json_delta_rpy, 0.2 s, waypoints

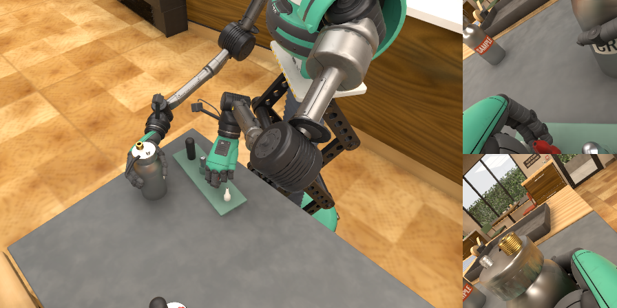R 459 201 92, -29 92 -26, 95 30 1, 49, tips 15 13 123, 21 76 125, 5 78 125, -12 83 121, -27 87 108. L 288 201 43, 0 0 -100, -49 -87 0, 5, tips 15 -36 124, 24 -58 126, 6 -54 124, -10 -42 58, -22 -41 53. Base. Camera 355 781 794, -12 -66 -74, -98 18 1

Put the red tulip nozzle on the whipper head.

{"right": {"position": {"x": -0.3, "y": 0.1, "z": -1.7}, "rotation": {"roll": -0.1, "pitch": 0.3, "yaw": -0.5}, "grip": 0.36, "thumb": {"thumb_x": 2.1, "thumb_y": 40.8, "thumb_z": -10.0}, "index": {"index_x": -0.7, "index_y": -22.4, "index_z": -4.4}, "middle": {"middle_x": -0.7, "middle_y": -15.0, "middle_z": -4.9}, "ring": {"ring_x": -0.4, "ring_y": -7.9, "ring_z": -1.0}, "little": {"little_x": -0.1, "little_y": -2.0, "little_z": 0.9}}, "left": {"position": {"x": 2.8, "y": -0.1, "z": 42.7}, "grip": 0.00, "thumb": {"thumb_x": 2.0, "thumb_y": -8.1, "thumb_z": -2.0}, "index": {"index_x": -2.4, "index_y": 8.1, "index_z": -3.1}, "middle": {"middle_x": 0.0, "middle_y": 1.1, "middle_z": 0.0}, "ring": {"ring_x": 0.0, "ring_y": -0.2, "ring_z": -0.6}, "little": {"little_x": 0.3, "little_y": -0.4, "little_z": -1.4}}, "base": {"forward": 0.0, "left": 0.1, "turn_left": -0.1}}
